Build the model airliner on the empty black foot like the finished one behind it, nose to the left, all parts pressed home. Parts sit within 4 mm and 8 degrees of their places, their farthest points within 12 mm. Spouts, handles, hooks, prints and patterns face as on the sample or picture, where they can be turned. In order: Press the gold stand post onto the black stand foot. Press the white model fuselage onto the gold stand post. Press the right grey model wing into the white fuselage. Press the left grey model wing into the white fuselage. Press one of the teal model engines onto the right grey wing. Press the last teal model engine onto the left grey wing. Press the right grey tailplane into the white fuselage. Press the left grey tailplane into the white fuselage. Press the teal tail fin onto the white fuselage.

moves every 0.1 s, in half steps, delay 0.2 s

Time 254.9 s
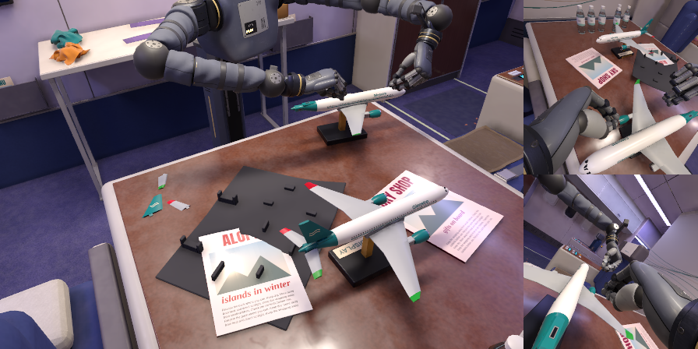C539 R548634506562577516574436519000t515548621i525548624m505548624r490540562l479540555e425590483 L590632517431572507484476596000t514460624i523451625m506451625r490459560l478460554e593597611

Rm500501501l500501499 B490500492
Rt499497501r499502500 B475500480
R494496504r499501501l500500501 L492496503 B461501467
R488492507 B453502460
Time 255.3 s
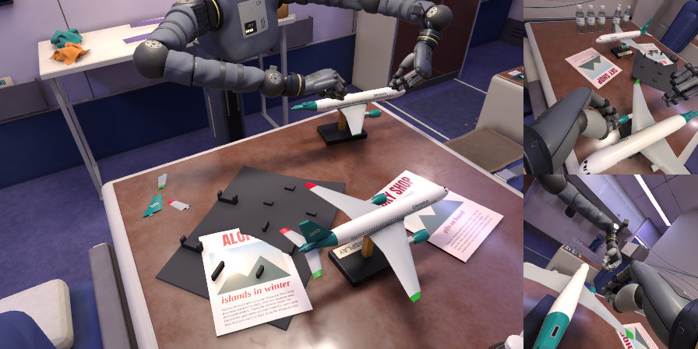C539 R547635506562577516575436518000t515545622i525550626m505549624r491541559l479540553e424590484 L589633516431572507485476596000t514460623i523451625m506451625r490459560l478460554e592597611

Rt499497500m499502501r500500501l500499501 B454502461
L499496502 B463501471
Ri500501500 B480500485
R512508495i500501500 L513510495
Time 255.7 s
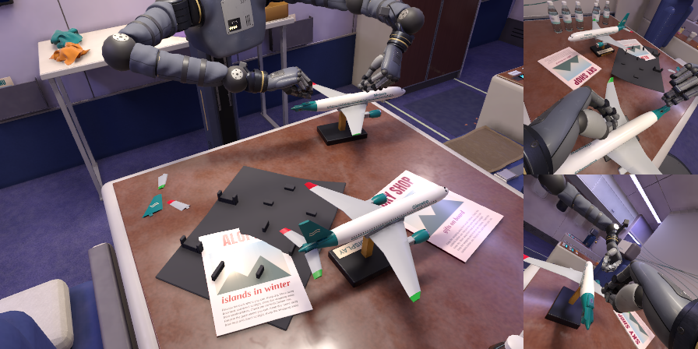C539 R520633512564576509576435510000t515545622i525550626m505549625r490541560l478540554e397590503 L564632518432572514496477597000t514460623i523451625m506451625r490459560l478460554e578597611

Ri500501500m500501500
Ri500499500
Rt501506498i499496498m500497498r500500501l501500501
Rt502519492i496489495m499490494r499500500l501500500
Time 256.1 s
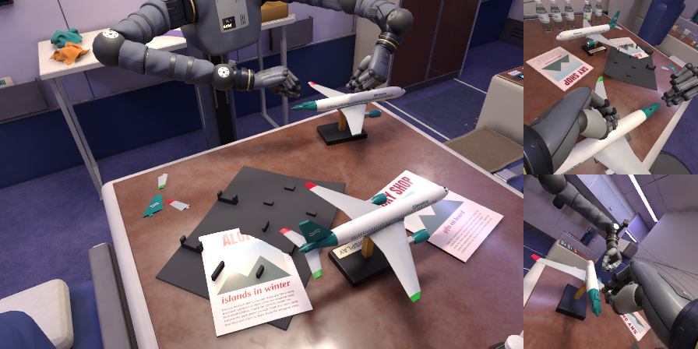C539 R516634514564577507576436508000t515543622i525551626m504550626r490541560l478540554e391590509 L559633518433572516498476597000t514460623i523451625m506451625r490459560l478460554e575597612

Rt504529484i495485492m499485490r500501498l500501499
Rt503519490i496490495m503491494l500501498
Rt502507496i500493497m501496498r500501497l500501498
Rt499499500i503494499m498500501l500501498
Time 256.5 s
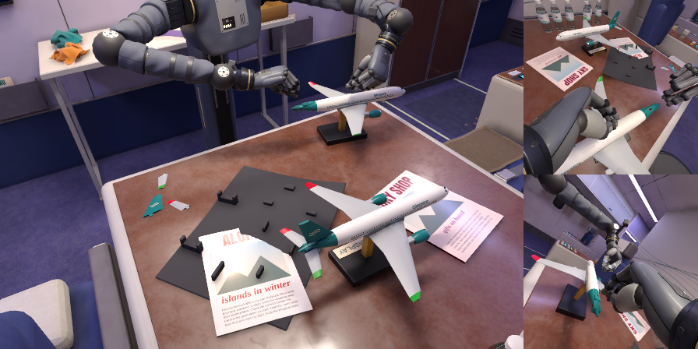C539 R515634514564577507576436508000t514549619i523549625m503547623r490542560l479540554e391590508 L559632519433572516498476597000t514460623i523451625m506451625r490459560l478460554e575597612

Rt497491502i500500501m498503503
R494504504502502501500t498489502i500504501m501506503 L503502508501498498500t499500500i500499500m500498500r500500501l500500501
R484512510504506502500t498480503i502514503m500515503r500500502l500500501 L507504521500494496500t498508501i501491502m500490501r500500502l501501502
R465524521506512505500t498473503i502522502m500526503r500498506l501498504 L514506543501488489500t498516501i502484501m500488500r500501505l501501504
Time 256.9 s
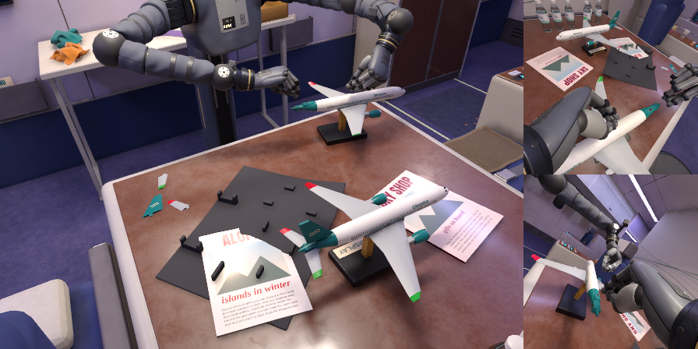C539 R515634514564577507576436508000t515547620i526550626m504547624r490542557l478542552e391590508 L559632519433572516498476597000t514460623i523451625m506451625r490459560l478460554e575597612

R446538531510518507500t499477501i500522500m500522500r500498508l501497507 L521508566502480483500t499516501i500484501m500483501r500501505l500501504
R436546535512520508500t500487500i499515499m501515499 L523510580501476480500t501510500i500488499m500488500r500501503l500500502
R433548536512522508500t501495500i498507498r500499503l500499504 L522512582501476480500i499494499l500500501
R435546537512522508500t501499501i498502499m501502499r500500501 L523512580502476479500e524478599
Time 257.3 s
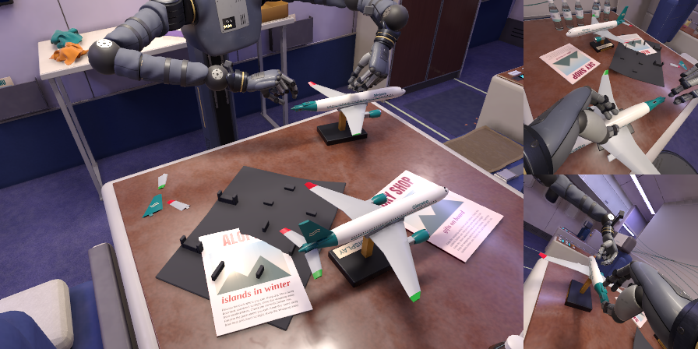C539 R508639518562578506579438498034t513522623i527570628m504571627r490541563l479540556e382598512 L562634527437577511488476596020t513473624i525437626m506438625r490460565l479461558e581596624

R433550536513524509500i498500499 L524514581502476479500
R430552537513524509500t501501501i499499500 L524514586502476479500
R428556538513526509500 L524516590504474479500t501499500
R424558536515526510500e447498549 L525516593503474477500
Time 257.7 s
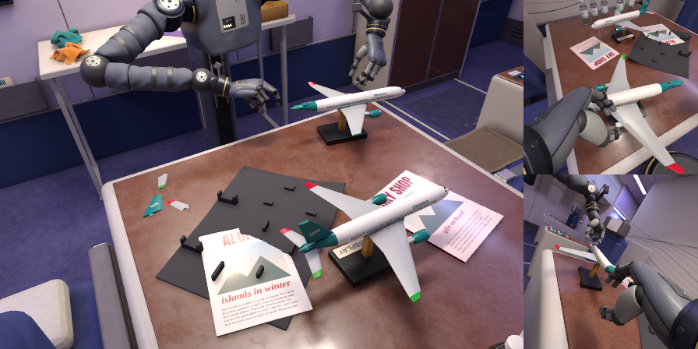C539 R494649525557582503581444480045t514516623i524577626m505576626r490540566l478539560e368611523 L567637544449586501466479592031t514477624i524431625m506431625r490460566l479461559e587593647

R423562533515528510500t501501501i500499499m501499500e452488543 L529520595503472475500
R423564529514530512500 L528526597503472475500
R421566528516532512500 L528532597503470475500
R420566525516534512500 L530538597503470475500
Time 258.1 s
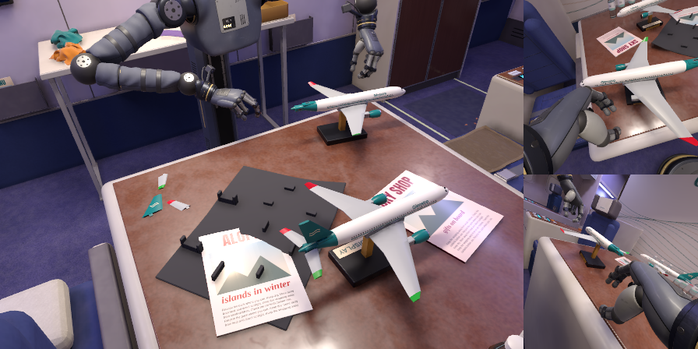C539 R478662532552585501578453459043t515517624i524575626m506576625r490540566l478539560e356612534 L573641564465593494445485583030t515476624i524431625m506431625r490460566l479461559e586591668

R421568524515534514500 L530542597503470475500
R422568522513532513500 L530544597503472475500
R421568519513532513500 L528544597502472474500
R422570517513534515500 L528544597502470474500
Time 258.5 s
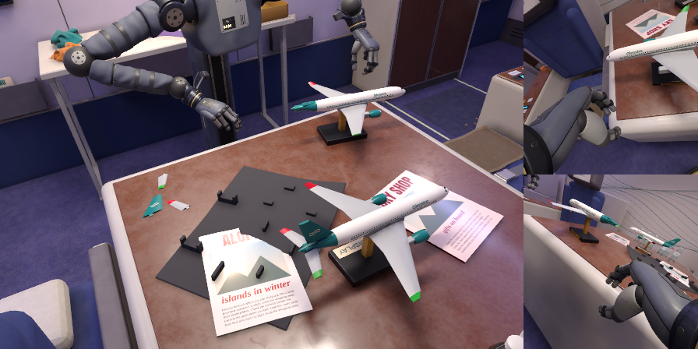C539 R460676537544590499569466436042t515518625i524575625m506575625r490540566l478539560e350609540 L580649585485598490427496568030t515476624i524431625m506431625r490460566l479461559e581592686

R423570515512534517500 L526540591503472475500
R424570514510532516500 L526538582504474478500
R422572513510532516500 L520530563502480483500
R424572514510534516500 L514520543502486487500
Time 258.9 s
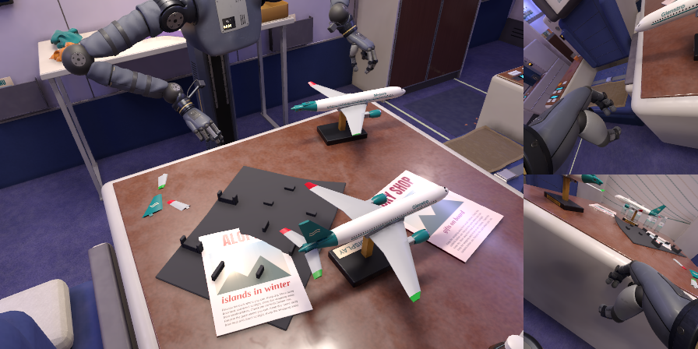C539 R443691541534594498553479418042t515518625i524575625m506575625r490540566l478539560e347609544 L587659605505599490414510551030t515476624i524431625m506431625r490460566l479461559e574591700

R425572512510534516500 L506510523
R425572507509532518500 L503504508501498498500
R424574505507530521500e501530521
R424574505505530521500e503532521
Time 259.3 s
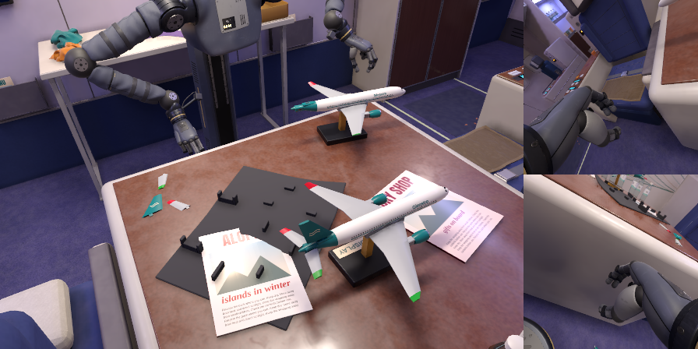C539 R427706544523597498533490406042t515518625i524575625m506575625r490540566l478539560e346614549 L590663616516598493411517541030t515476624i524431625m506431625r490460566l479461559e571590705

R426574501504530520500
R425576498505530522500
R428578493504530524500
R431578486502528523500 L500500500
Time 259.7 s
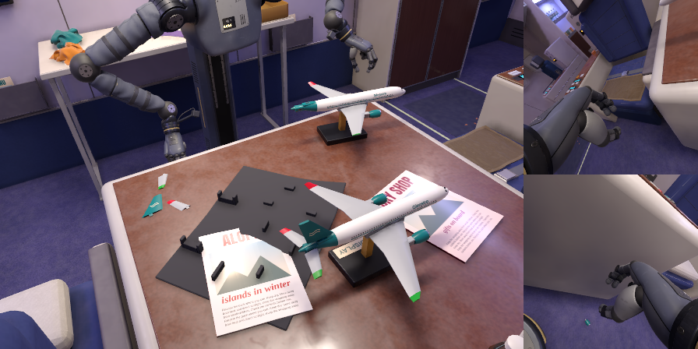C539 R410722544508600498512497401042t515518625i524575625m506575625r490540566l478539560e346620554 L590663616516598493411517541030t515476624i524431625m506431625r490460566l479461559e571590704

R435578479502526523500
R436578472501524525500
R441576471501522525500
R444570472500518522500e534552512
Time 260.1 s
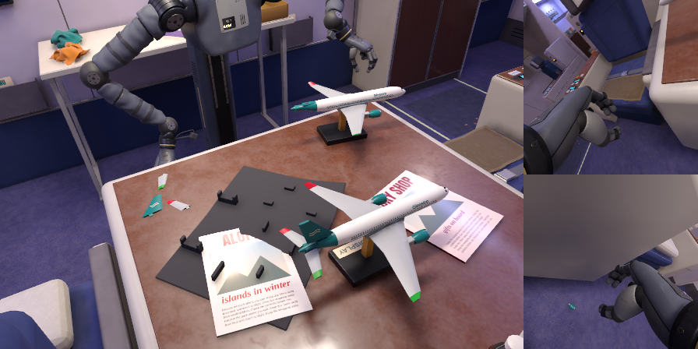C539 R394739541491600501491500400042t515518625i524575625m506575625r490540566l478539560e348630561 L590663616516598493411517541030t515476624i524431625m506431625r490460566l479461559e571590704

R457554479500514518500e530540506
R471536486500510513500
R486518493
R495506497499502502500
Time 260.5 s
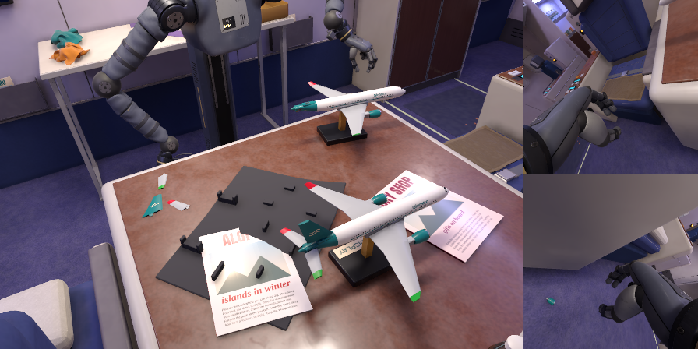C539 R382754536475597503478497403042t515518625i524575625m506575625r490540566l478539560e355641564 L590663616516599493411517541030t515476624i524431625m506431625r490460566l479461559e571590704

R500500500
hold
hold
R500502500 L500502500
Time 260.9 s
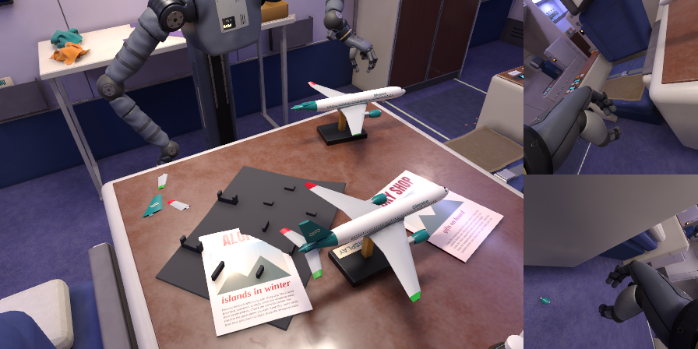C539 R380757535473596504475497403042t515518625i524575625m506575625r490540566l478539560e356643564 L590663616516598493411517541030t515476624i524431625m506431625r490460566l479461559e571590704

R500508500e501508498 L500508500e499512502
R500516500e499516497 L500516500e499520502
R500522500e498524499 L500522500e499526502
R500530500e498530499 L499532502e500532500
R500538500e500538500 L500536500e500538500
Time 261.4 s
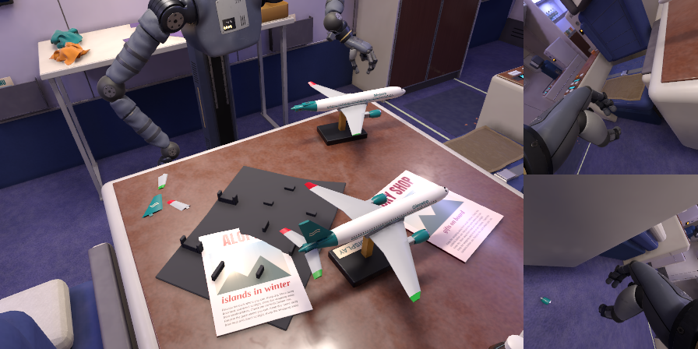C539 R380758535473596504475497403042t515518625i524575625m506575625r490540566l478539560e357645564 L590665616516598492411517541030t515476624i524431625m506431625r490460566l479461559e571592705

R500544500e502544501 L500544500e501542498
R500550500e505548503 L501550498e502544496
R500550500e505548503 L500550500e503544495
R500544500e502544501 L500542500e501542498
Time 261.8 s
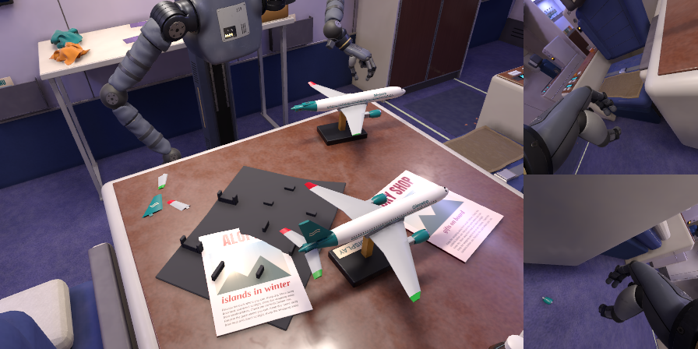C539 R380766535473596504475497403042t515518625i524575625m506575625r490540566l478539560e357653564 L590673616516599493411517541030t515476624i524431625m506431625r490460566l479461559e571600704

R500542500e500542500 L500542500e501542498
R500542500e500542500 L500542500e501542498
R500542500e500542500 L500542500e500542500
R500538500e498540499 L500540500e499542502
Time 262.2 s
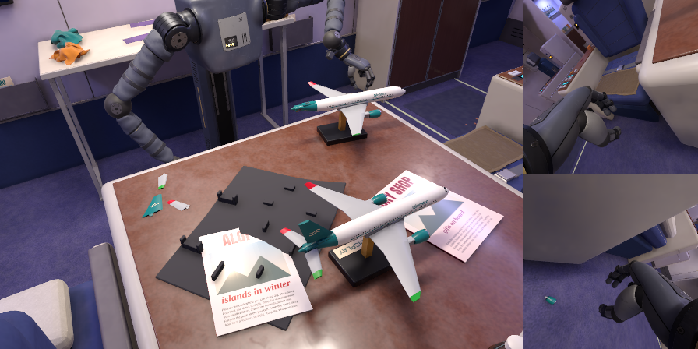C539 R380777535473596504475497403042t515518625i524575625m506575625r490540566l478539560e357662565 L590683616516598493411517541030t515476624i524431625m506431625r490460566l479461559e571609704

R500540500e500542500 L500540500e500542500
R500540500e500542500 L500540500e500540500
R502542501e500542500 L500542500e500542500
R500540500e500542500 L500542500e500542500
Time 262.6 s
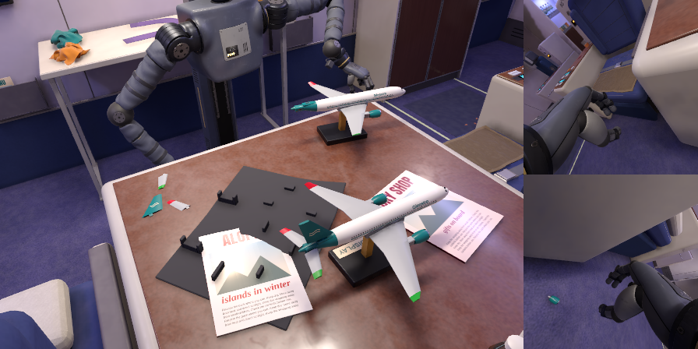C539 R380785535473596504475497403042t515518625i524575625m506575625r490540566l478539560e357671565 L590692616516599493411517541030t515476624i524431625m506431625r490460566l479461559e571618704

R500540500e500540500 L500538500e500542500
R500538500e500540500 L499538502e500540500
R500540500e500540500 L500538500e500540500
R500542500e502542501 L500544500e501542498
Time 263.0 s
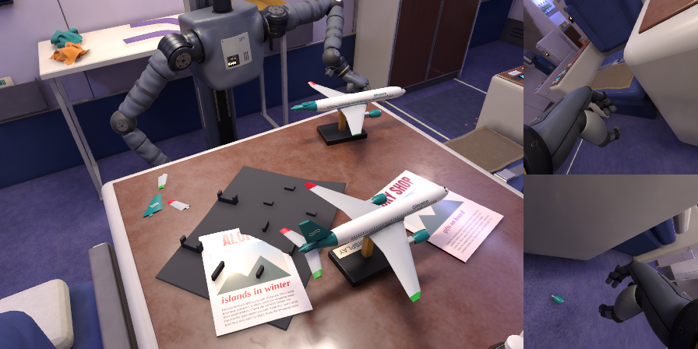C539 R380794535473596504475497403042t515518625i524575625m506575625r490540566l478539560e357680565 L590701616516599493411517541030t515476624i524431625m506431625r490460566l479461559e571627704

R500540500e500540500 L500540500e500540500
R500540500e500540500 L500540500e500540500
R500540500e500540500 L499540502e500540500
R500540500e500540500 L500538500e500540500
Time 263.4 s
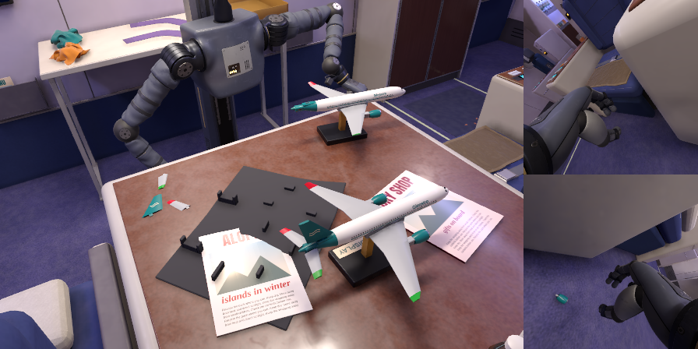C539 R380803535473596504475497403042t515518625i524575625m506575625r490540566l478539560e357689565 L590710616516598493411517541030t515476624i524431625m506431625r490460566l479461559e571636704

R500538500e498540499 L500538500e500540500
R500540500e498542499 L500540500e500542500
R500542500e500544500 L500544500e500544500
R500542500e500542500 L500542500e500544500
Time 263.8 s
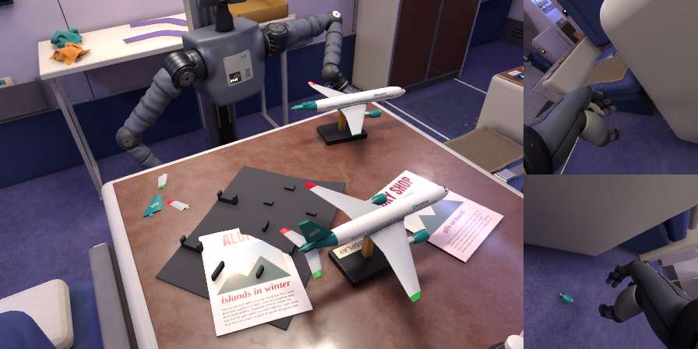C539 R380812535473596504475497403042t515518625i524575625m506575625r490540566l478539560e357698565 L590718616516598493411517541030t515476624i524431625m506431625r490460566l479461559e571644704

R500542500e500542500 L500542500e500542500
R500544500e502544501 L500544500e501542498
R500542500e500542500 L500542500e500542500
R500540500e498540499 L500540500e500542500
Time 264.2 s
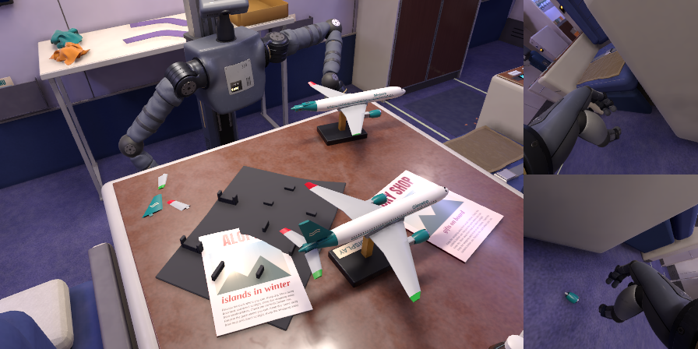C539 R380821535473596504475497403042t515518625i524575625m506575625r490540566l478539560e357707565 L590728616516598493411517541030t515476624i524431625m506431625r490460566l479461559e571653704

R499542502e500542500 L500542500e500542500
R500542500e500542500 L500542500e500542500
R500540500e500542500 L500540500e500542500
R500538500e498540499 L500540500e499542502
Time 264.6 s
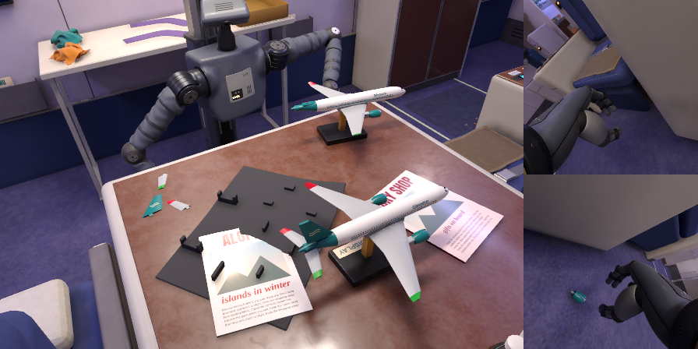C539 R380830535473596504475497403042t515518625i524575625m506575625r490540566l478539560e357716565 L590737616516599493411517541030t515476624i524431625m506431625r490460566l479461559e571663704

R500536500e496538498 L500536500e499542502
R500530500e496534496 L500528500e497538505
R500522500e497524496 L500520500e498528504
R498514499e498514499 L500514500e500516500
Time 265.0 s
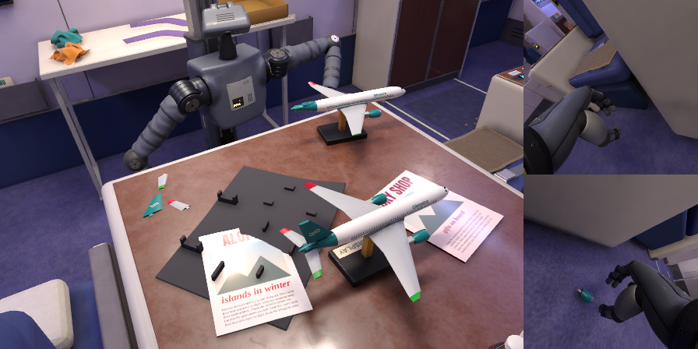C539 R380838535473596504475497403042t515518625i524575625m506575625r490540566l478539560e357724565 L590745616516599493411517541030t515476624i524431625m506431625r490460566l479461559e571672704

hold
hold
hold
hold
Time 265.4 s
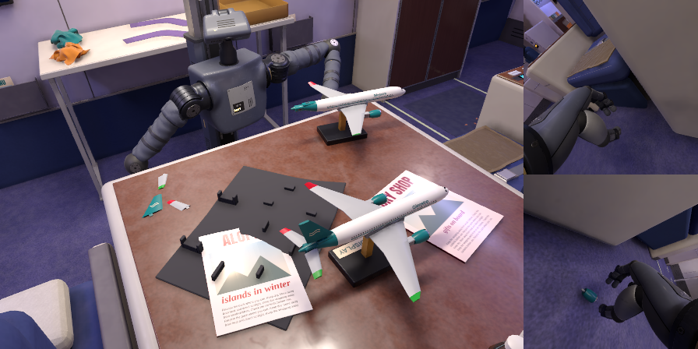C539 R380841535473596504475497403042t515518625i524575625m506575625r490540566l478539560e356728564 L590748616516598493411517541030t515476624i524431625m506431625r490460566l479461559e571676705

R502506501
R502512501
R500522500
R498530499
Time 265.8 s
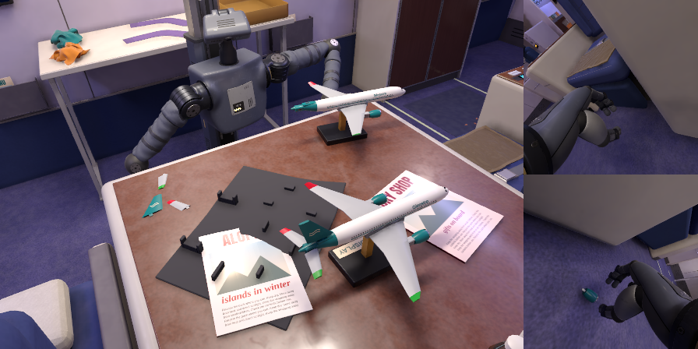C539 R380842535473596504475497403042t515518625i524575625m506575625r490540566l478539560e356728564 L590748616516598493411517541030t515476624i524431625m506431625r490460566l479461559e571675705

R500536500
R500538500
R502536501500498500500
R502530501
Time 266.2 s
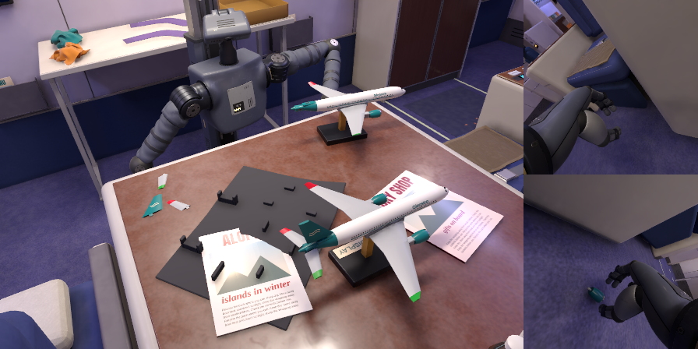C539 R380849535473596504475497403042t515518625i524575625m506575625r490540566l478539560e360732566 L590748616516598493411517541030t515476624i524431625m506431625r490460566l479461559e571675705

R500524500
R500520500
R500516500
R500510500
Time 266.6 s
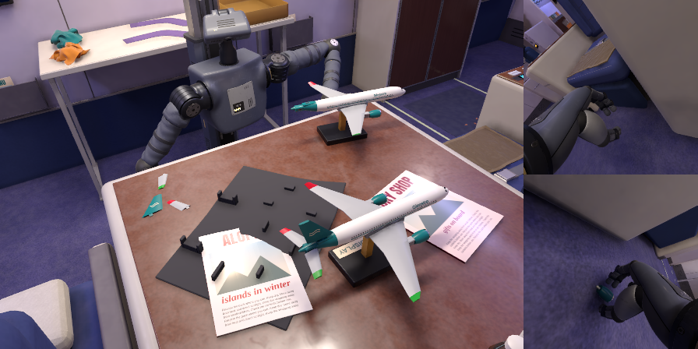C539 R380855535473596503476497403042t515518625i524575625m506575625r490540566l478539560e364737568 L590748616516598493411517541030t515476624i524431625m506431625r490460566l479461559e571675705

hold
hold
Rt500505500i500497501m500496500
Rt500506500i500496501m500495500
R500502500i500495500m500495500
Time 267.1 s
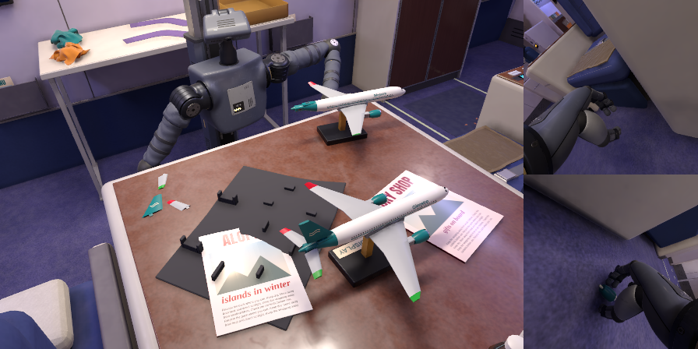C539 R380856535473596504476497403042t515518625i524575625m506575625r490540566l478539560e366738569 L590748616516598493411517541030t515476624i524431625m506431625r490460566l479461559e571675705

Rt500506500i500493500m500495500
Rt500505500i500492500m500495500
Rt500505500m500495500
Rt500505500i499490499m500495500
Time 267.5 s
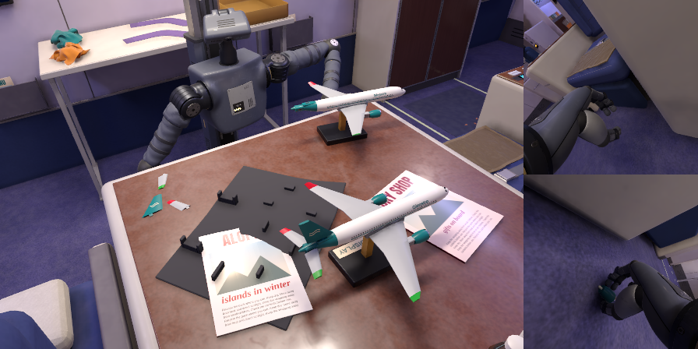C539 R380856534472596503476496403030t515525625i524572626m506569625r490540566l478539560e366738569 L590748616516598493411517541030t515476624i524431625m506431625r490460566l479461559e571675705

Rt500505500i499489499m500495500
Rt500500499i500490499m500499500
Rt500503499i500495499m500498499
Rt500508498i499495498m500497498l501500499
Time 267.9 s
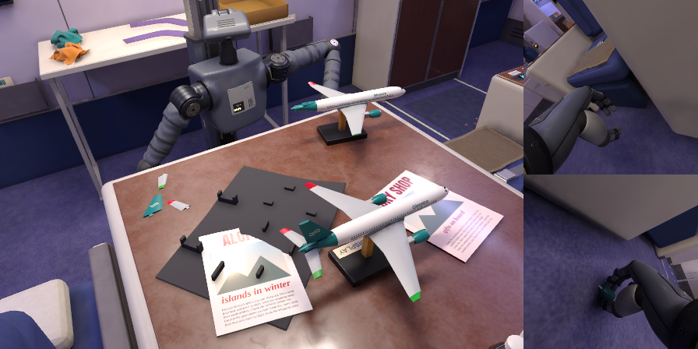C539 R380856534472596503476496403021t515528625i524565627m506564626r490540566l478539560e366738569 L590748616516598493411517541030t515476624i524431625m506431625r490460566l479461559e571675705

Rt501513497i499494497m500495498r500500497l501500497
hold
R500500504502500501500i499493498r500500497l501500497
R501492503r500500497l501501497
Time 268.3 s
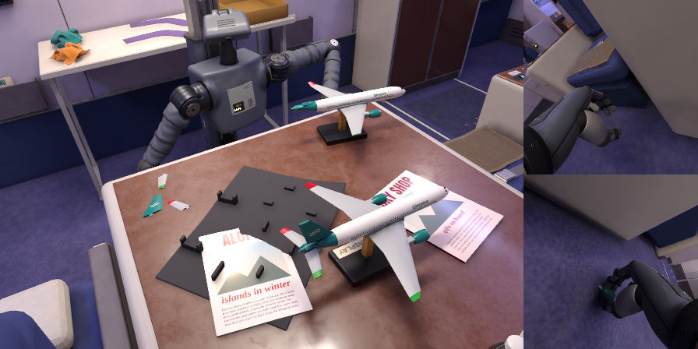C539 R380856534472596503476496403020t515529625i524564626m507564625r490540564l479539558e366738569 L590748616516598493411517541030t515476624i524431625m506431625r490460566l479461559e571675705

R500480500t501509498i499494499
R500470500t501508498i499495499m499496499r500500497l500500498
R500466500r500501498l500501498
R500468500r500501498e478476485
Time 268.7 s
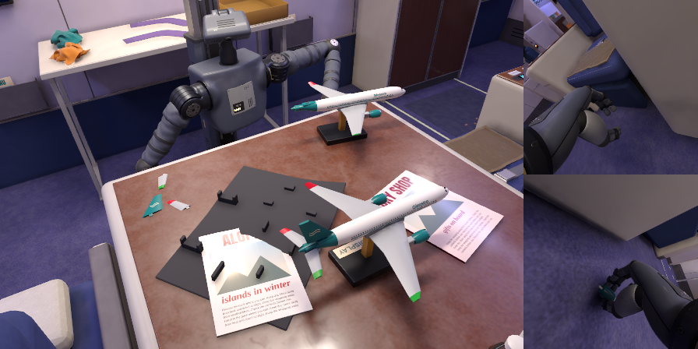C539 R380853535472596503476496403020t515529625i524564626m507564625r490540561l479540555e365737568 L590748616516598493411517541030t515476624i524431625m506431625r490460566l479461559e571675705

R500474500l500501499
R500484500
R500492500
hold
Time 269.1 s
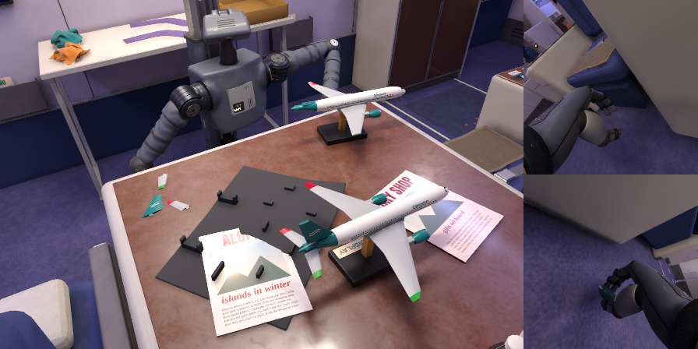C539 R380847535472596503476496403020t515529625i524564626m506564625r490541559l479541553e360732566 L590748616516598493411517541030t515476624i524431625m506431625r490460566l479461559e571675705

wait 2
R500498500 L500498500
R500494500e500492500 L500494500e500494500
R500486500e500486500 L500486500e500486500
R500478500e502478501 L500476500e501476498
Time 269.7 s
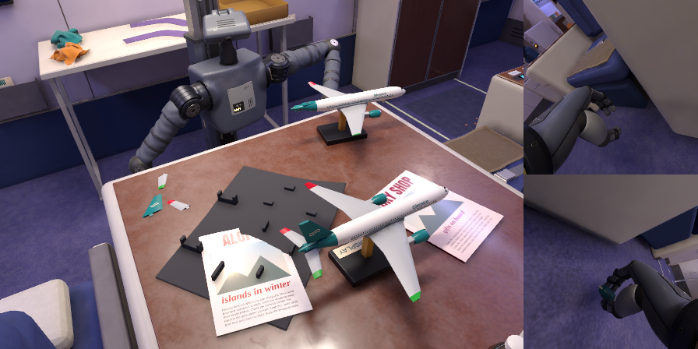C539 R380846535472596504476497403020t515529625i524564626m506564625r490541559l479541553e359732566 L590748616516599493411517541030t515476624i524431625m506431625r490460566l479461559e571675705

R500472500e500470500 L500472500e501470498
R500464500e500464500 L500464500e500464500
R500458500e498458499 L500458500e499462502
R500450500e496452498 L500450500e498458504
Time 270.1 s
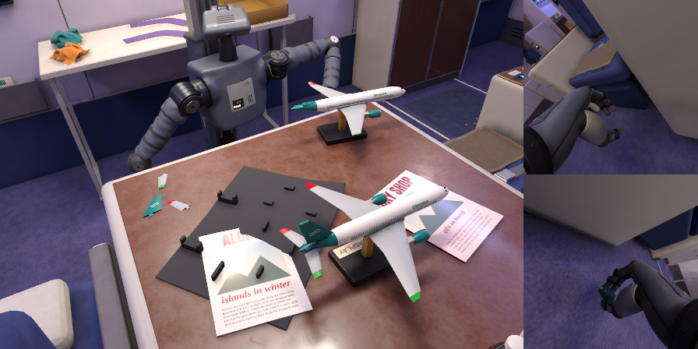C539 R380842535472596504476497403020t515529625i524564626m506564625r490541559l479541553e359727566 L590744616516598493411517541030t515476624i524431625m506431625r490460566l479461559e571671705

R500448500e495450497 L500448500e498454504
R500454500e498454499 L500454500e500456500
R498458499e500458500 L500458500e500458500
R500458500e500458500 L501458498e501458498
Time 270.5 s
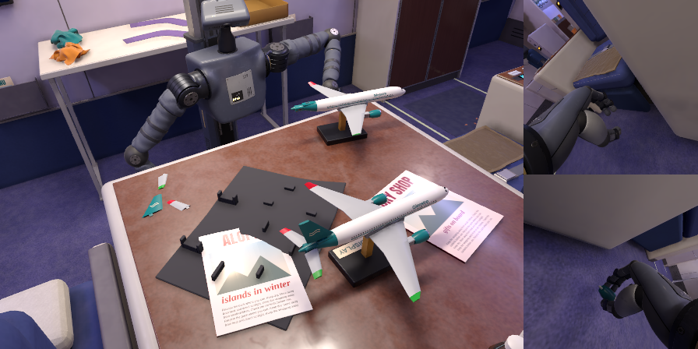C539 R380832535472596504476497403020t515529625i524564626m506564625r490541559l479541553e358717565 L590733616516598492411517541030t515476624i524431625m506431625r490460566l479461559e570662705

R500458500e500458500 L500458500e500458500
R500458500e500458500 L500456500e500458500
R500460500e500460500 L500460500e500458500
R500462500e500460500 L500462500e501460498
